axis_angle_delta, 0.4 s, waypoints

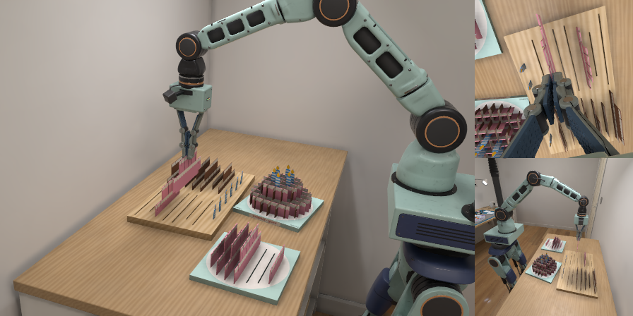R 627 23 210, 2 0 -100, 100 -4 2, 1. Base. Camera 206 1111 669, 23 -90 -37, -96 -28 6

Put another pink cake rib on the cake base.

position: -12.8 8.4 0.0; rotation: 0.17 0.22 -0.96 1.3; gripper: 0.0
base: 0.0 0.0 0.0
